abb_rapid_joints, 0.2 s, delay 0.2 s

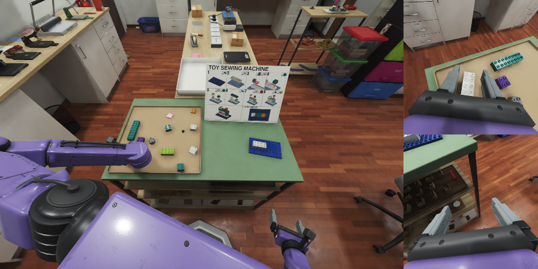R joints 130 135 -15 129 146 -43 -90, 335 -260 729, 82 0 -57, 0 -100 0, 94. L joints 53 96 84 138 -22 123 95, 293 497 851, 13 79 -61, 99 -17 -1, 50. Torso joints 742. Base. Head 23 54. Camera 118 29 1449, 54 23 -81, 39 -92 0
T_ROB_R: MoveAbsJ [130.4,135.5,-15.1,129.5,146.2,-42.9,-89.8], vmax, fine, tool0;
T_ROB_R: g_MoveTo 94.0;
T_ROB_L: MoveAbsJ [53.3,96.0,84.4,138.3,-21.7,123.3,95.1], vmax, fine, tool0;
T_ROB_L: g_MoveTo 50.4;
Set_torso [741.8];
Set_base [0.0,0.0,0.0];
Set_head [23.0,53.7];

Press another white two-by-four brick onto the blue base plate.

T_ROB_R: MoveAbsJ [129.7,134.9,-14.4,130.7,147.4,-43.6,-90.2], vmax, fine, tool0;
T_ROB_L: MoveAbsJ [54.4,96.9,84.4,139.2,-21.3,123.6,94.0], vmax, fine, tool0;
Set_torso [725.1];
Set_base [0.1,0.0,0.0];
